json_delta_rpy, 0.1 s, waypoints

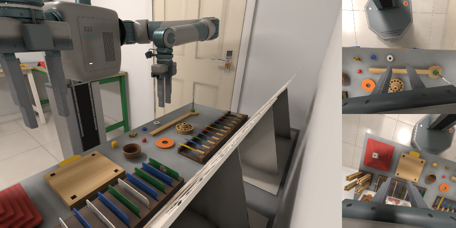R 443 -421 213, 0 0 -100, 0 100 0, 50. L 420 56 95, 0 1 -100, -2 100 1, 46. Base. Camera 809 -586 356, -45 81 -39, 87 49 2

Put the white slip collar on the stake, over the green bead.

{"right": {"position": {"x": 0.3, "y": 0.1, "z": -0.7}, "rotation": {"roll": 0.1, "pitch": 0.2, "yaw": 0.0}}, "left": {"position": {"x": -16.4, "y": -32.1, "z": -23.8}, "rotation": {"roll": -0.5, "pitch": 0.2, "yaw": 0.2}}, "base": {"forward": -0.1, "left": 0.0, "turn_left": 0.0}}
